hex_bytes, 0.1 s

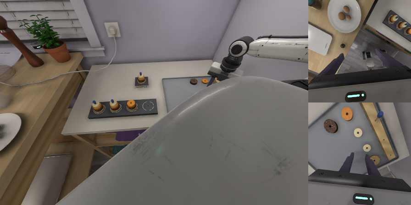R 324 454 407, -1 100 0, 81 0 -58, 45. L -419 199 30, 0 100 0, 74 0 67, 128. Base. Head -42 53. Camera 516, 0 80 60, 100 0 0

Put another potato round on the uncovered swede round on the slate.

86586782E800800800A58800800800800800800000800800800800800
